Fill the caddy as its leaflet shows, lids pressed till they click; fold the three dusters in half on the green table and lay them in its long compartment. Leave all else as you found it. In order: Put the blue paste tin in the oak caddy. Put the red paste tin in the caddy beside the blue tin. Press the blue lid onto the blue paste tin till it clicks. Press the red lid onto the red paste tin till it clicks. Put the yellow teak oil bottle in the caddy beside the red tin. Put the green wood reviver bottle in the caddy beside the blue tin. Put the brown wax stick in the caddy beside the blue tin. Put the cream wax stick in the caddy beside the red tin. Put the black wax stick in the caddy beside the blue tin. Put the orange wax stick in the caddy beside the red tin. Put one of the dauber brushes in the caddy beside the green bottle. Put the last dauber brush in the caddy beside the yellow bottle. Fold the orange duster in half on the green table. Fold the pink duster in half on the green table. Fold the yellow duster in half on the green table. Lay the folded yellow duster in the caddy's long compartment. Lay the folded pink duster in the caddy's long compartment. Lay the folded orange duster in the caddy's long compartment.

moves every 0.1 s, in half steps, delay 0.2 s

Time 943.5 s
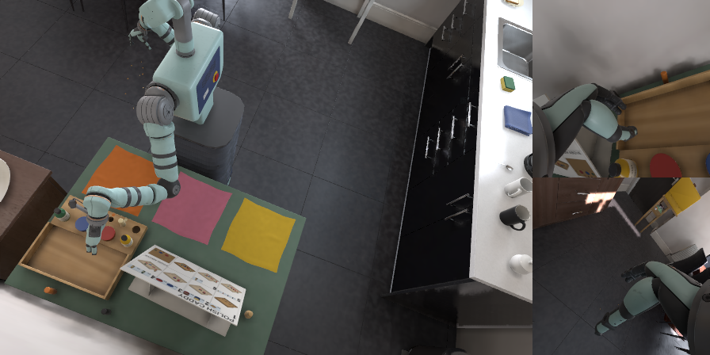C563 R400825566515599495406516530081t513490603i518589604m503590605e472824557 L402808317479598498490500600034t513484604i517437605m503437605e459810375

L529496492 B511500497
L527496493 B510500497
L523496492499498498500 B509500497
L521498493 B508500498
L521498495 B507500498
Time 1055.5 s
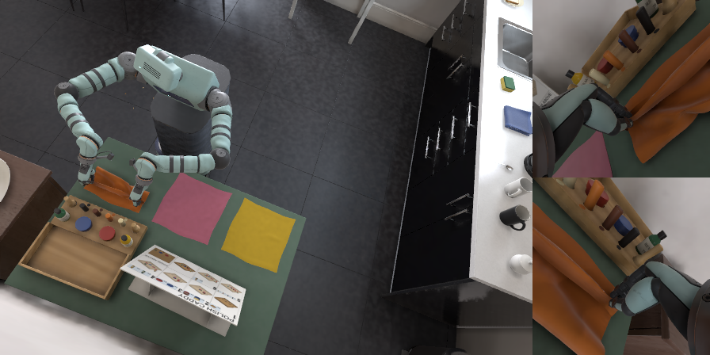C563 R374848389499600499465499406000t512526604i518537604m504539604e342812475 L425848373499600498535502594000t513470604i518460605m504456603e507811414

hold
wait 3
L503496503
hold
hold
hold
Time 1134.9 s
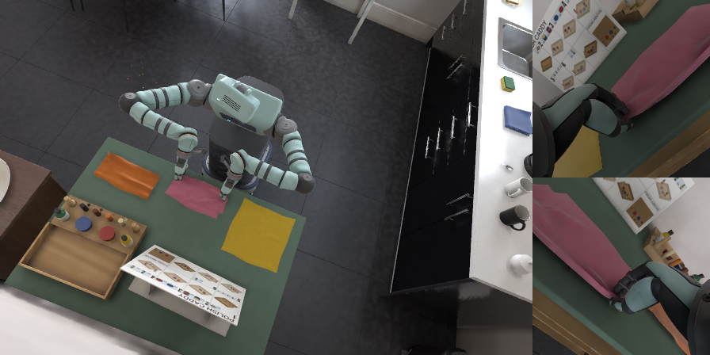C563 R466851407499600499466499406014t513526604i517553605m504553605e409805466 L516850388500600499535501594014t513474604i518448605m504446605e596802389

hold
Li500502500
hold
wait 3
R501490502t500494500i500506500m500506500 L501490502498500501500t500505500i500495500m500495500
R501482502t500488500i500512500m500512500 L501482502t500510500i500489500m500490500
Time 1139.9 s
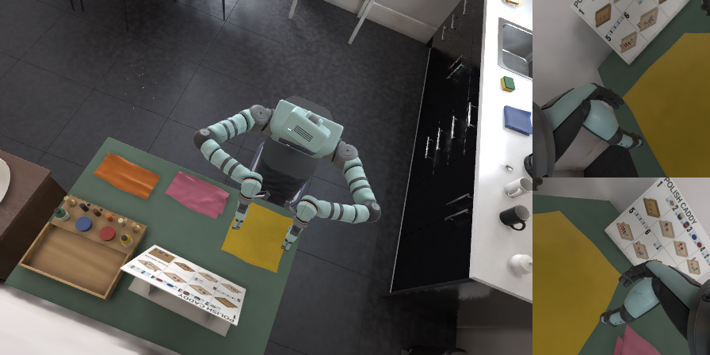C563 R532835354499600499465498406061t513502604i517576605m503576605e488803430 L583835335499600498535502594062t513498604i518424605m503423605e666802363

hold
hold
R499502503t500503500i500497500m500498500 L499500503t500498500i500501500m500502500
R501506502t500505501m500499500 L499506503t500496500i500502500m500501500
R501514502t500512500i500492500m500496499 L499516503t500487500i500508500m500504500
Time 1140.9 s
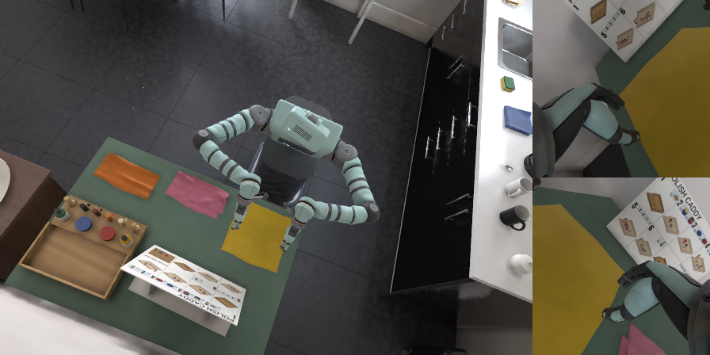C563 R532841355499600498465498406052t513508605i517572605m503573605e487806430 L582840335499600498535502594053t513493605i518427605m503426605e666805362

R498524501t500499500 L501526502
R501526502 L500524500
R501522504 L501522502
R501518504 L501518502
R501512502 L501512504
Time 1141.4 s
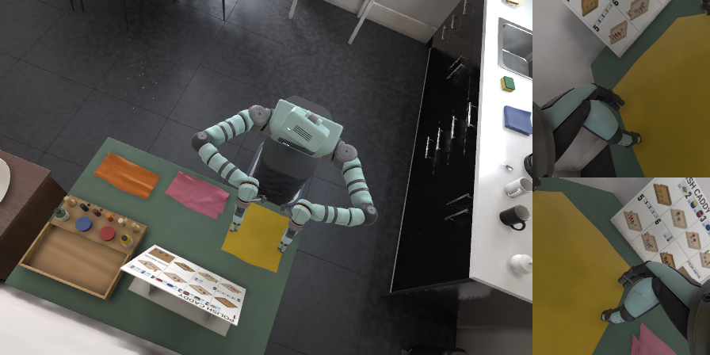C563 R531849354499600498465498406055t513505605i517573605m503573605e486810430 L582849336499600498535502594055t513495604i518426605m503426605e666809362

R501506502 L501506502
L501502502
hold
hold
hold
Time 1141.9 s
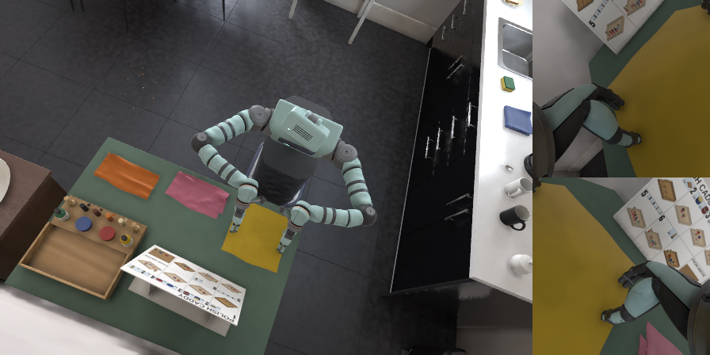C563 R531852355499600498465498406055t513505604i517573605m503573605e486812430 L582852336499600498535502594055t513494604i518427605m503426605e666811361

Lt500501500
R503502501 L501500502
hold
Rt501499500 L501502502
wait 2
Rt501505500i500494500m500494500 Lt500494500i500505500m500506500
R501502502t501511500i500488500m500489500 Lt500489500i500511500m500511500
Rt501512500i500487500m500488500 Lt500488500i500511500m500512500
Rt501508500i500495500m500495500 Lt500496500m500507500
Rt501499500i500496500m500495500 Lt501488499i500505499m500502499
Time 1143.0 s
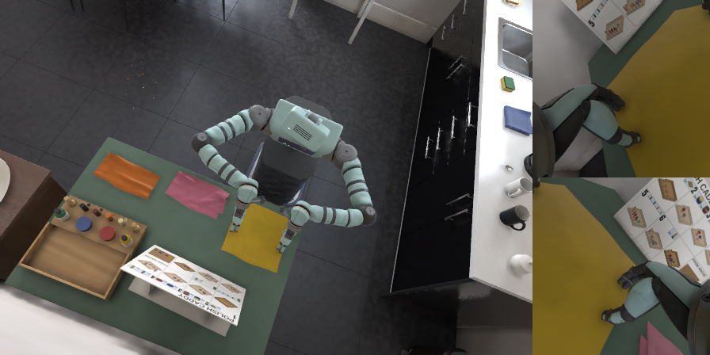C563 R532852355499600498465498406049t512506604i517568605m503568605e486812430 L582852336499600498535502594049t512493604i518431606m504431605e666811361

Rt501510499i500495499m500497499 Lt502477496i500511497m500504498
Rt502522497i500488497m500494498 L499504498t503468493i500515496m500507498
Rt502531493i500484495m500492497 Lt503470492i499513496m500508498
Rt503530493i500486496m500492498 L499500498t502480494i499510498m500508499
Rt502521493i500489497m500492498 Lt498511504i500493503m500498502
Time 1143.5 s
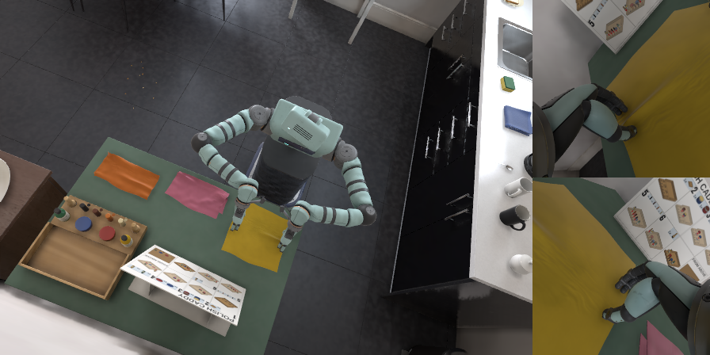C563 R532852355499600498465498406038t512508604i517558605m504560605e486812430 L582852336499600498535502594028t513483604i518444604m504440604e666811361

R501494504500500500500t499486505i500514505m500506503 Lt499505503i500499502m500499502
Rt498481505i500517504m500509503 Lt500495499i500505499m500503500
Rm500508503 Lt501486495i500510497m500505499
Rt499490502i500508501 Lt501487495i500509497m500506499
Rt499493501i500501500 Lm500505499
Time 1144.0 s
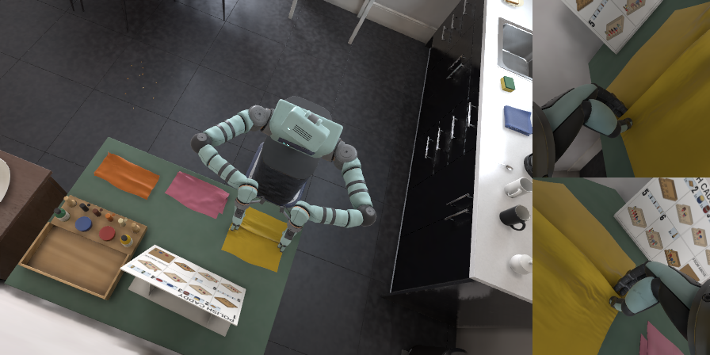C563 R531852355499600498465498406017t513526603i518555605m503556605e486812430 L582853336499600498535502594007t514468602i517451604m504444604e666811361

Rt500493501i500497500 Lt501493498i500506499m500502500
Lt500497499i500503499
Lt500500501i500502500m500499501
Lt499501501i500501500
Lt499502501i500500501
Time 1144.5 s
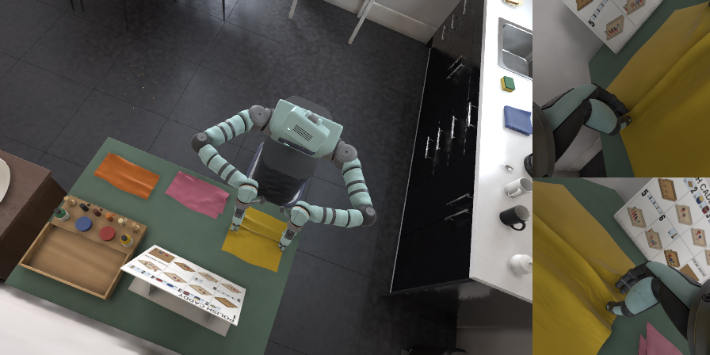C563 R531852354499600498465498406027t513520605i518560606m503559606e486812430 L582853336499600498535502594001t514465602i517453604m503449603e666811361

Rm500500499 Lt499502501m500499501
Rt500498501i500498500m500498500
Rt500504500i500494500m500495500 Lt500494498i500505498m500502500
Rt500505500 Lt502485494i500510496m500505499
R501502502t500506500i500494500m500495500 Lt502480490i499514493m500507497
Rt500506500i500494500m500494500 L501502502t502480490
Rt500507500i500494500 Li500515493m500504498
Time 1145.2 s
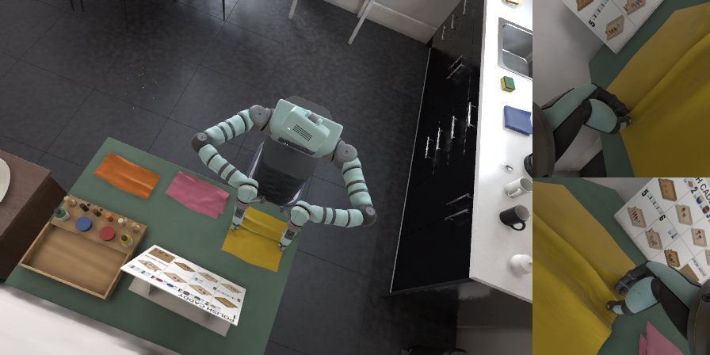C563 R532852355499600498465498406020t512522605i518554606m503555605e486812430 L582853336499600498535503594000t514465603i518454604m503451604e666811361

Rt500503499i500494500m500494500 Li502515494
Ri500494500m500494500
Ri500493500m500494500 Lm501504499
Ri500493498m500494499 Lt503480490i501516493
Ri500493498m500494499
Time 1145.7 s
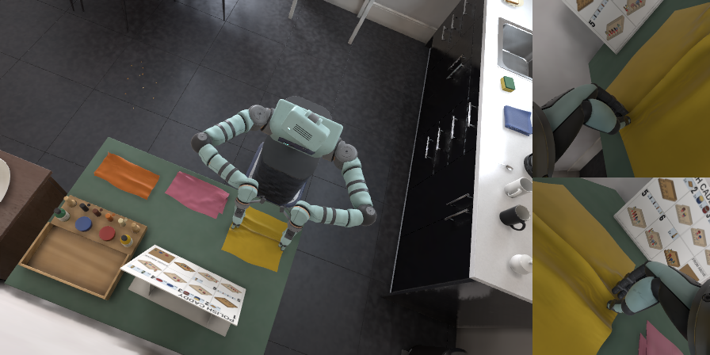C563 R532852355499600498465498406011t512523605i518546606m503546606e486812430 L582853336499600498535503594000t512465602i516454604m503453603e666811361

Rm500494500 Lt503479490m500504498
Rt501505499m500499500 L498500501
Rt502516496i499493497m500497498 Lm500505498
Rt503526491i497486493m501494496
Rt503529488i497484491m501492495
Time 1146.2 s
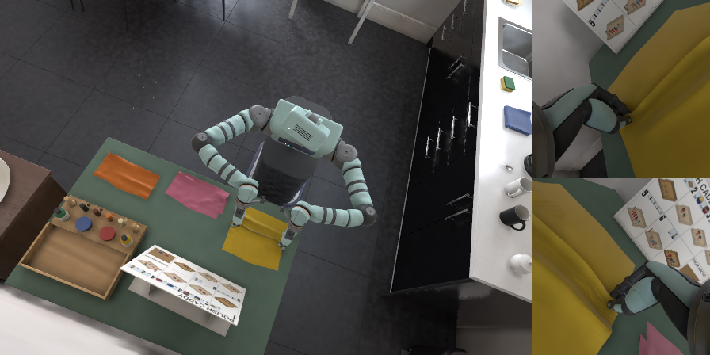C563 R532852355499600498465498406003t512523605i518538604m503540606e486812430 L582853336499600498535502594000t514464603i519455604m504454603e666811361

hold
hold
Rt503527488
Rm498492496
hold
R501500502 L499500503
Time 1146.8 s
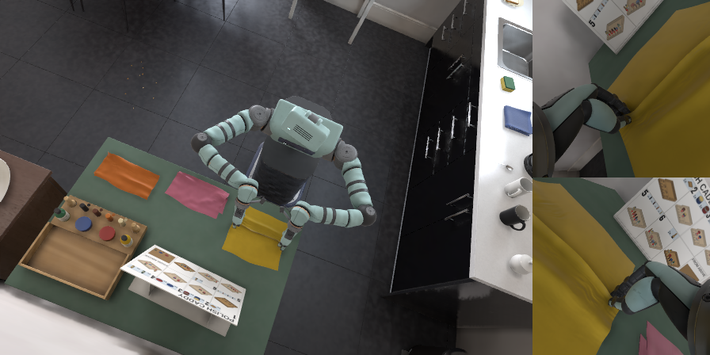C563 R532852355499600498465498406000t513527604i517537604m506540604e486812430 L582853336499600498535502594000t514464603i519455604m504454603e666811361

R501498502t503528488 L499496503
R500494500m499492495 L499492503
R501486502 L501484502i497516493
R501478502 L501476502t502479490
R501476502 L501474504
R501478502 L501478502m500505498
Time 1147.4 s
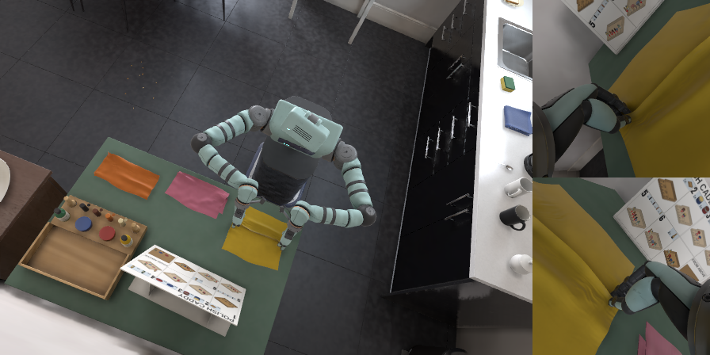C563 R531851354499600498465498406000t513527604i517537604m504540605e486811430 L582851336499600498535502594000t514464603i519454605m504454603e666810361

R501478502 L503478501502500499500t502478489i497516492
R501480502 L503478501
R501482502 L501480502i497517492
R499484503m501491496 L501484502
R499488503 L501488502
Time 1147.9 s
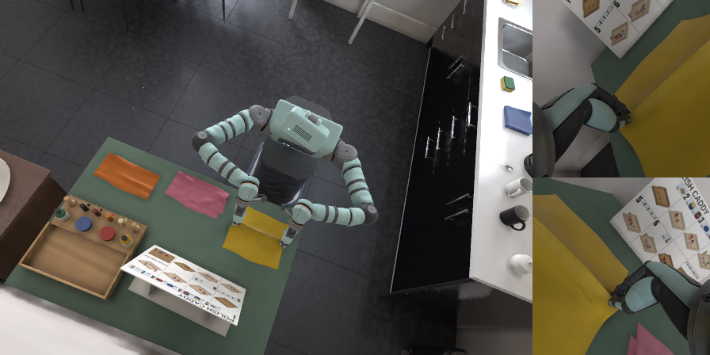C563 R532846354499600498465498406000t513527604i517537604m503540605e487808430 L582846336499600499535501594000t513464603i518454605m504454604e665807362

R501492502 L501492502m500506497
Rm501491495
hold
Rt503529488 Li496517492
Rt503529487
